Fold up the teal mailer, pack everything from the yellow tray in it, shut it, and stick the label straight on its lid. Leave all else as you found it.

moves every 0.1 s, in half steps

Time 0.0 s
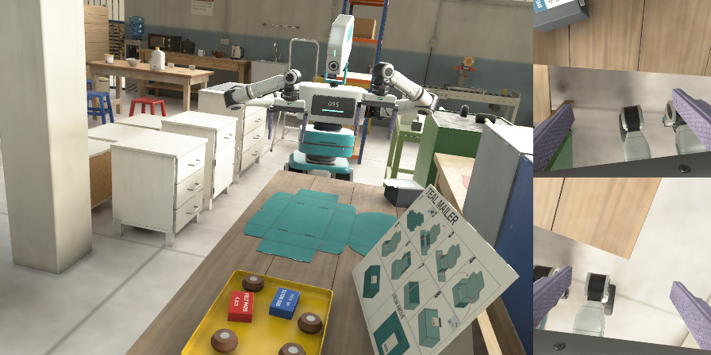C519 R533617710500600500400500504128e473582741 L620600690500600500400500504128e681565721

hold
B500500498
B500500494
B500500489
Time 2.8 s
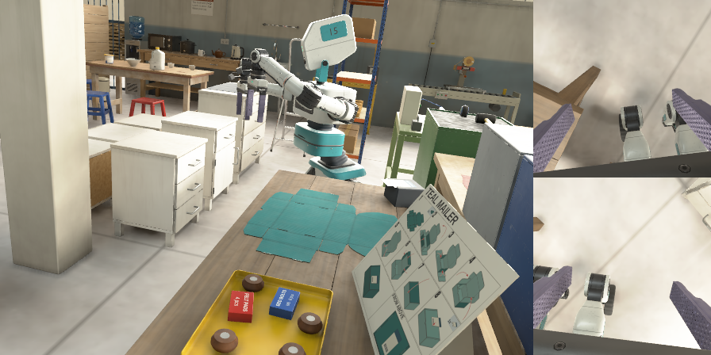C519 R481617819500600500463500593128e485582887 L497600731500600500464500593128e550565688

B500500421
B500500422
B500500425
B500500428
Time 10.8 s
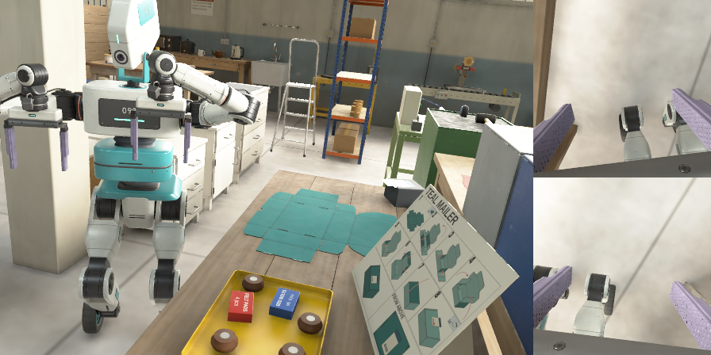C519 R346617553500600500401500489128e282582574 L435600546500600500401500489128e490565586

L503500501 B513501551
L503500501 B514501558
B516501564
B517501568
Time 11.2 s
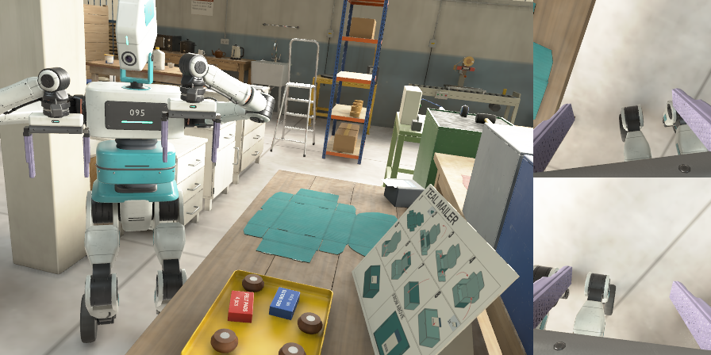C519 R369617539500600500405500469128e299582551 L458600551500600500405500469128e502565599

B517501572
B518501576
R501498502 L501500502 B519501578
B519501580
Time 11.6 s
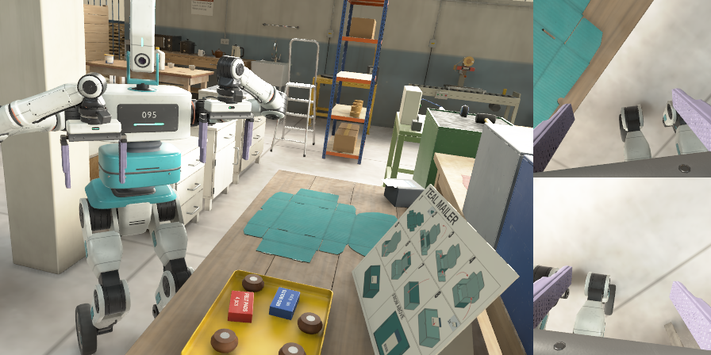C519 R399617530500600500415500447128e327582525 L482600562500600500415500448128e514565619

B519502581
B520502581
B520501579
B519501577
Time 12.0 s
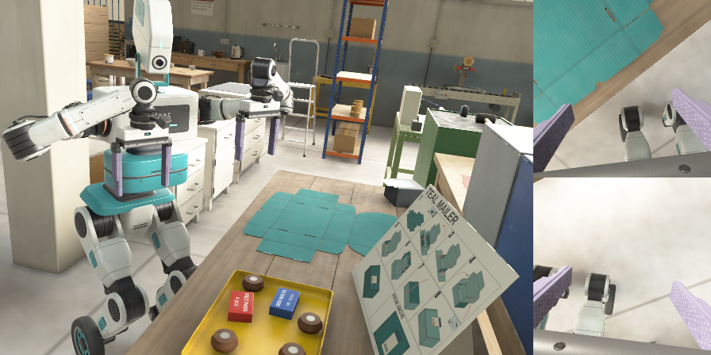C519 R431617528500600500431500428128e364582505 L504600580500600500430500428128e521565643

B518501575
B517501572
B516501568
B515501563
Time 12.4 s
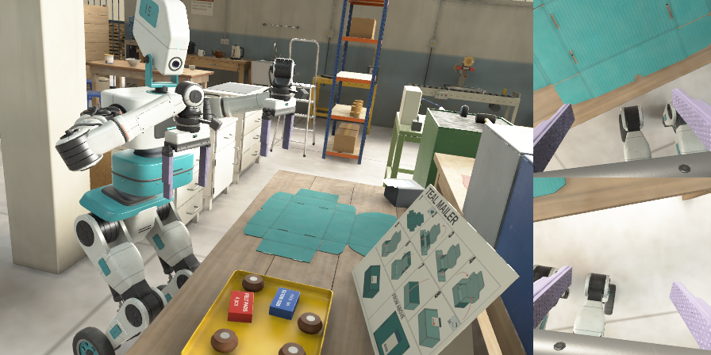C519 R456617532500600500446500416128e399582496 L518600597500600500445500416128e522565665

B514501557
B512501550
L499500498 B511500543
B509500537
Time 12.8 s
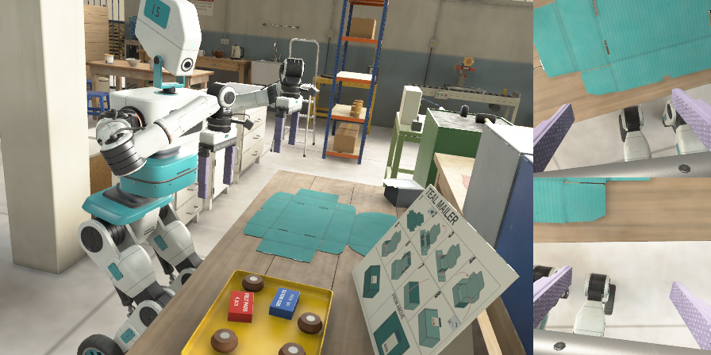C519 R477616540500600500461500408128e425582494 L527600614500600500461500408128e519565681

R499500498 B507500529
B505500521
L499498498 B503500512
R499502498
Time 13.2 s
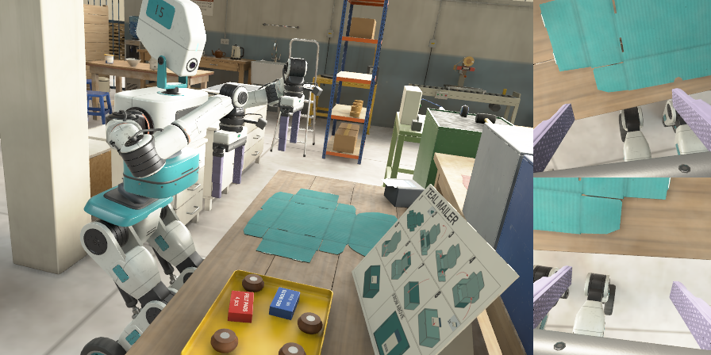C519 R484617543500600500466500406128e436582495 L529600620500600500466500406128e518565687

hold
hold
hold
hold
B505500501
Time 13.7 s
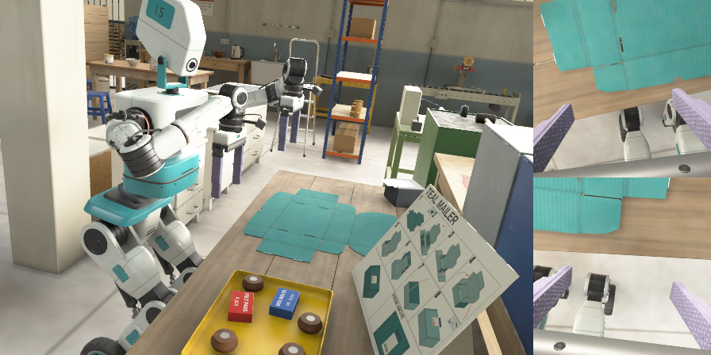C519 R484617543500600500466500406128e436582495 L529600620500600500466500406128e518565687

B519500504
B534500508
B544500510
B544501510
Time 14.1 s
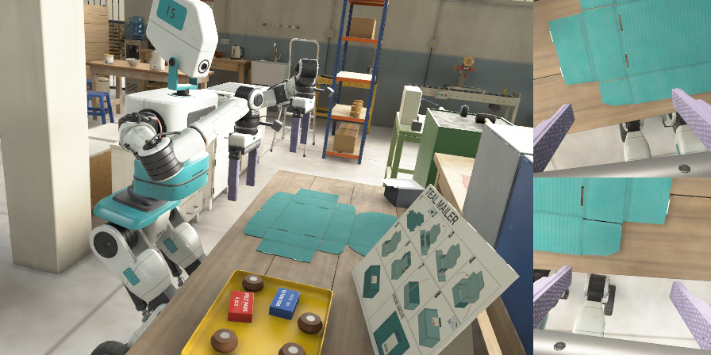C519 R497617540500600500468500405128e451582491 L541600618500600500468500405128e528565685

B535501508
B519500504
hold
hold
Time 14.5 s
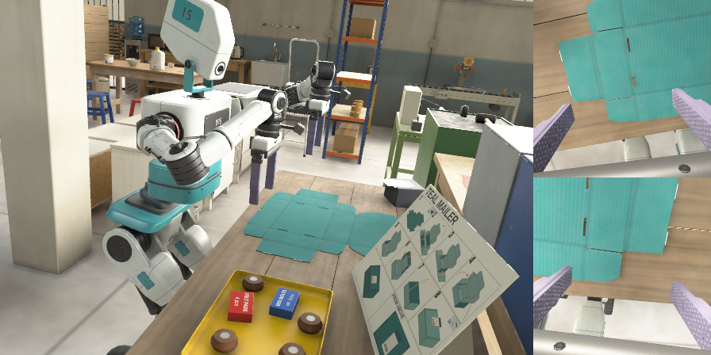C519 R508617538500600500470500405128e462582488 L551600616500600500469500405128e537565683

hold
hold
hold
hold
R500498500 L500498500
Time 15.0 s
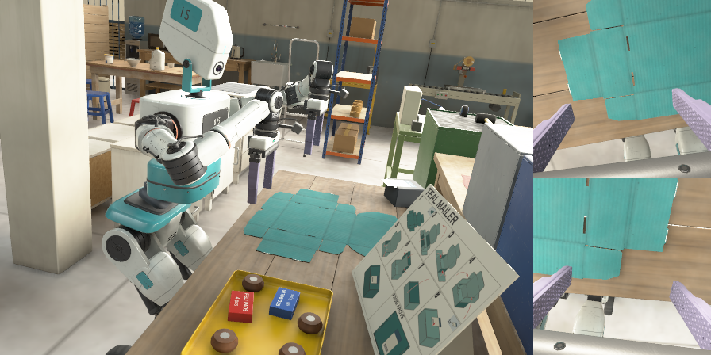C519 R508617538500600500470500405128e462582488 L550600617500600500469500405128e537565683

R500488500e500488500 L500488500e500488500
R500472500e500472500 L500472500e500472500
R500462500e500462500 L500462500e500462500
R500466500e500464500 L500466500e500464500
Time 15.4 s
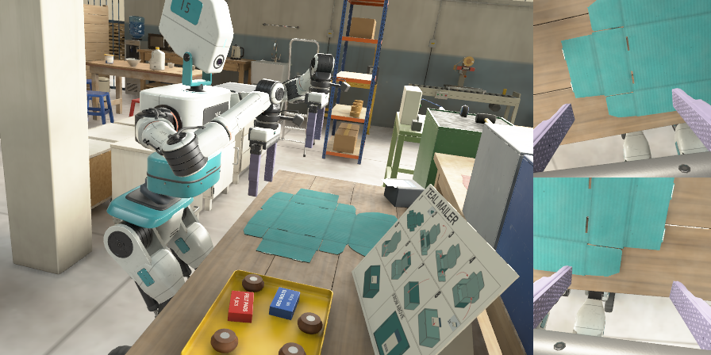C519 R508610538500600500469500405128e462577488 L551593617500600500469500405128e537559683

R500476500e500474500 L500476500e500474500
hold
hold
hold
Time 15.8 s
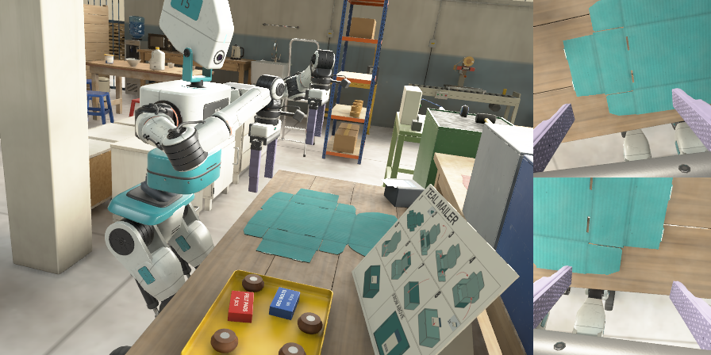C519 R508608538500600500470500405128e462574488 L551592617500600500469500405128e537556683

hold
R519508496500500500460e503494501 L518518498498500501460e497494507
R545518491502500499460e508486504 L538540496498500501460e495488513
R571528487504498499460e513478508 L563564496496498501460e496492512
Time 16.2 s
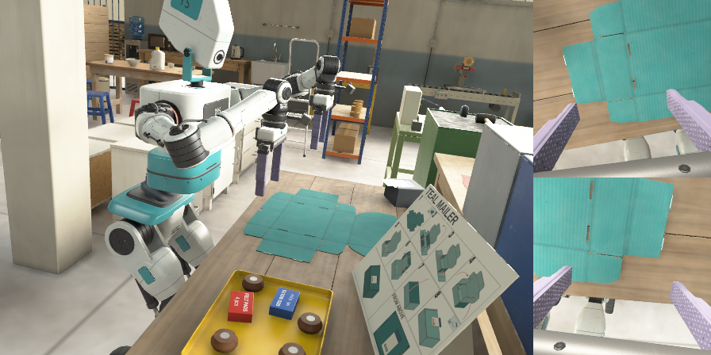C519 R514611537500600501470501405128e463572489 L556598616500600499469499405103e536555684

R591534484e522476514 L581582495494498502460e502512506
R606540481505500497500e537490523 L593592494494498502460e511534488
R613542478504500495460e548508530 L594598492493498500462
R615546477504500495460e556512539 L591604491493498500500
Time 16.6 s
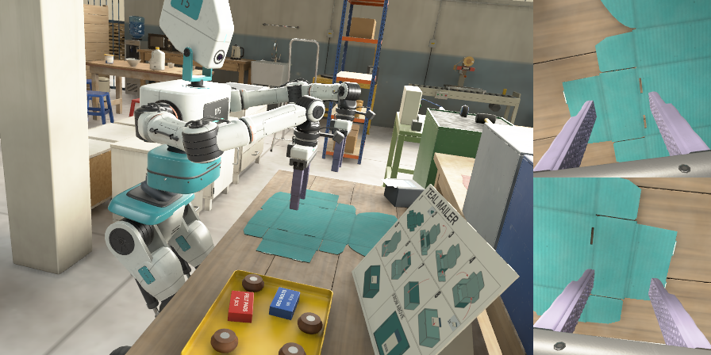C519 R537620532500600505470505405062e471570494 L576618615498600494471494405059e538561682

R613546478504498495500e558514545 L583606494493500500500
R607554480504498495500 L558608496
R592566483504500495500 L529604497
R560578488 L511584498
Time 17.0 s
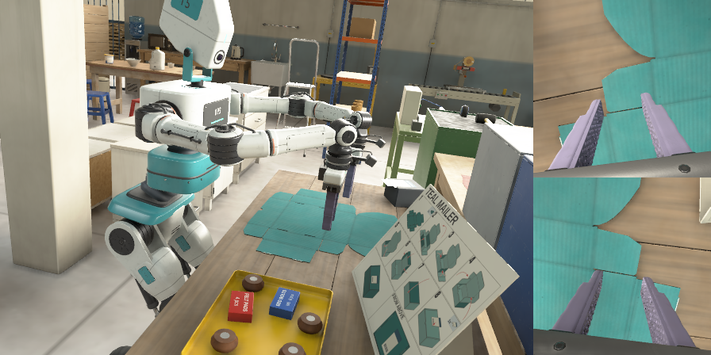C519 R559633528501600509471509405050e484574505 L587641614497600492471492405050e540573676

R530584494 L504560499499498498500
R512572499 L500530500
R504552499 L500510500
R500526500 L500500500
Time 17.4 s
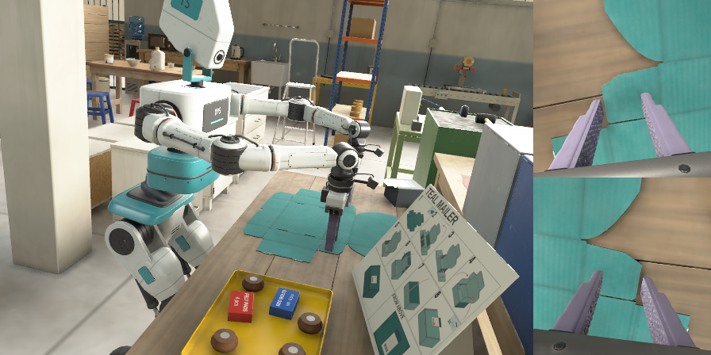C519 R561646528502600508471508405050e486581508 L587647614497600492471491405050e540577677

R500508500
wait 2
R500502500 L500502500
R500506500 L502506499
R500508500 L503508501
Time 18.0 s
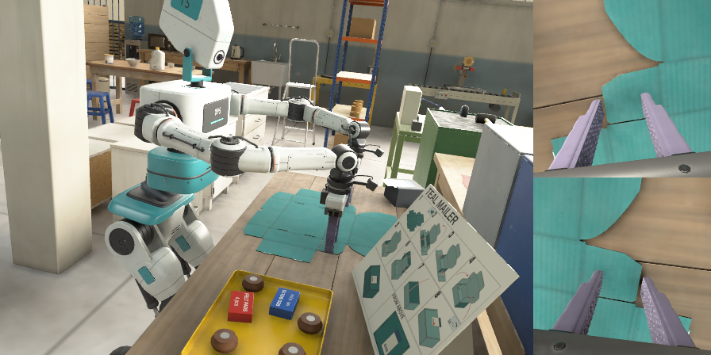C519 R561647528503600508471509405050e486582508 L587647614497600492471491405050e540577677

R502510499 L502510499
R500512500 L500512500
R500512500 L500512500
R500512500 L500510500
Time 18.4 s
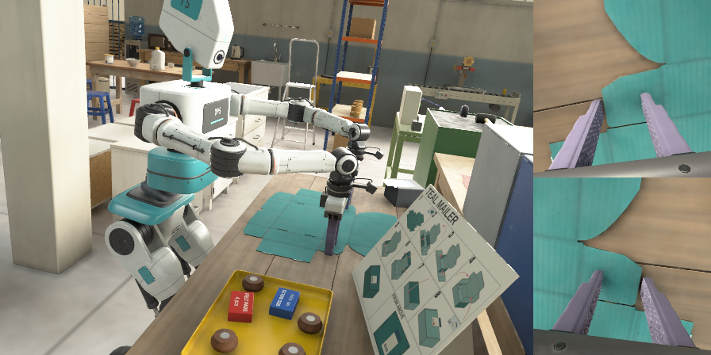C519 R561649528503600508471509405050e486583508 L587649614498600492471491405050e540578676

R500500500 L500500500
hold
hold
hold
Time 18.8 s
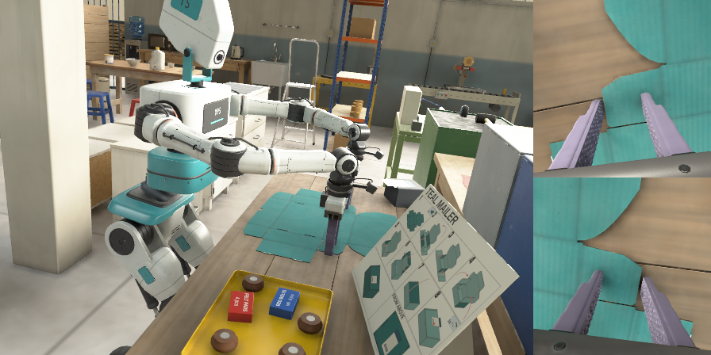C519 R561649528503600508471508405050e486583508 L587649614497600492471491405050e540578676

hold
hold
R498502501 L497502499499502498500
R499504503503500501500 L496504498
R500504507 L495506493
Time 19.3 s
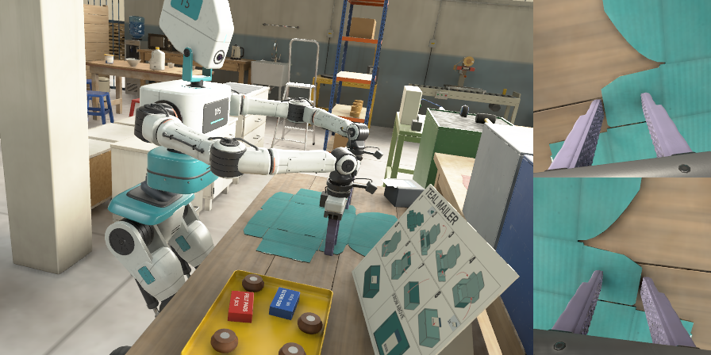C519 R561649528503600508471509405050e485583508 L587649614498600491471491405050e540578677

R502504513 L495506489
R501504516500498500500 L493504486
R503500515 L493500486
R503496512 L494496487
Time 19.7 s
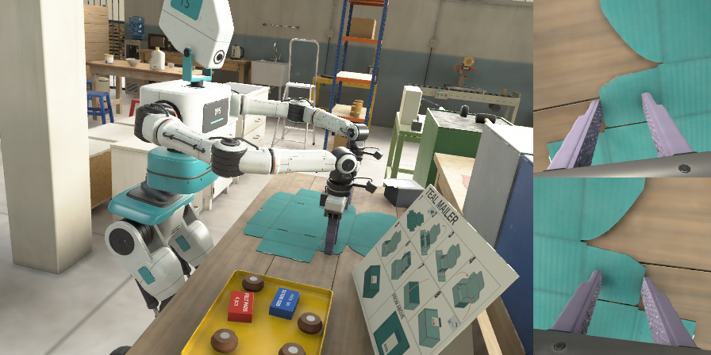C519 R561649529502600507471508405052e486583508 L587649613499600493471493405052e540578676

R505490514 L495490486
R503482515 L494482485
R504476517 L495476482
R506472520 L493472478
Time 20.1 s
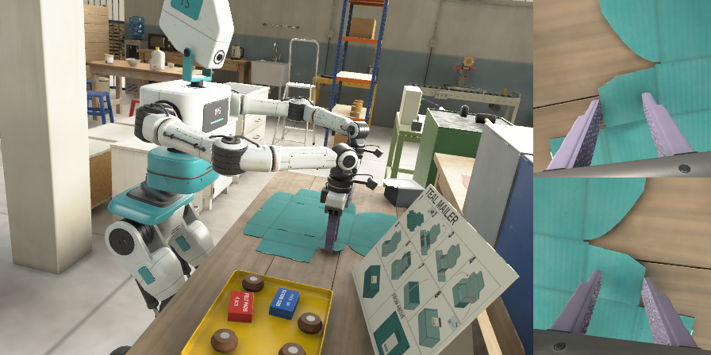C519 R561647529502600507471507405053e486581509 L587647613499600493471493405053e540576676

R507468524 L491468477
R510466529 L490466471
R511464534 L488464465
R513466540508498497500 L486466459492502503500
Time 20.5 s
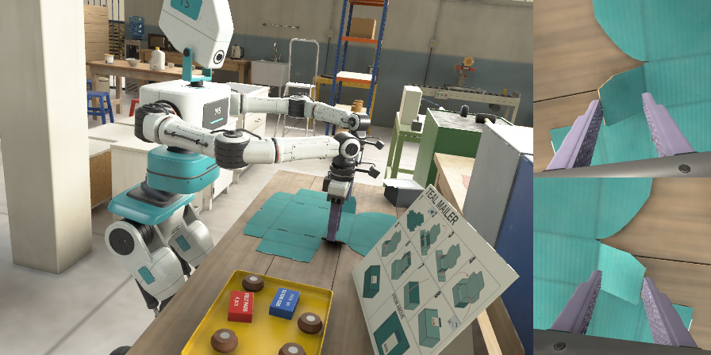C519 R562640531502600506471507405053e488577511 L586640610499600494471494405053e540573673

R513470544 L486470454491502504500
R514476549511498498500 L483478451491500504500
R515484550511498498500 L483486451491500504500
R515494550511500498500 L484494448491502504500
